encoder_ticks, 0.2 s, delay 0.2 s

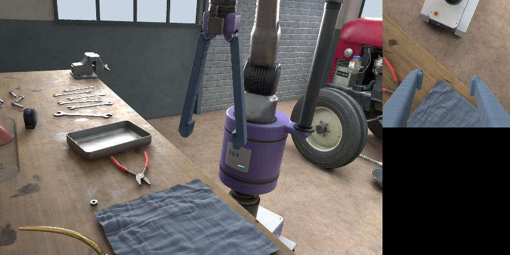R joints -15 15 104 1 61 -2, 601 160 141, -1 2 -100, -27 96 2, 123. Torso joints 67. Camera 1226 577 472, -73 -57 -39, -64 77 7
1879,2223,3228,2064,2741,2028,123,67

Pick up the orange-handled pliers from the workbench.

1978,2240,3244,2045,2709,1816,83,67
